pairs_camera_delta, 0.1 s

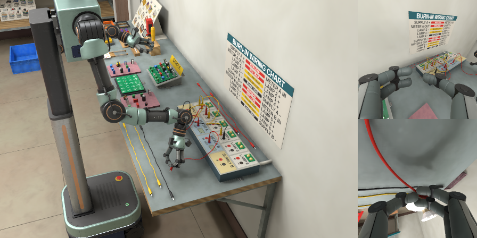R -36 218 1656, -23 97 4, 66 19 -73, 0, tips 0 -7 129, 12 7 131, -12 1 129. L -146 -382 2011, 91 41 -1, -26 57 -78, 18, tips 0 18 130, 12 -17 130, -12 -17 130. Base. Camera 1197, 0 -81 -59

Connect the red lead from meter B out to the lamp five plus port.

R: position x=+2 y=-6 z=-3 thumb thumb_x=+0 thumb_y=+6 thumb_z=-4 index index_x=+0 index_y=-7 index_z=-3 middle middle_x=+0 middle_y=-3 middle_z=-1 | L: position x=+0 y=+0 z=+0 rotation rx=+0.1 ry=+0.0 rz=+0.0 grip=+1 thumb thumb_x=+0 thumb_y=+1 thumb_z=-1 index index_x=+0 index_y=+0 index_z=+0 middle middle_x=+0 middle_y=+0 middle_z=+0 | base forward=+0 left=+0 turn_left=+0.0
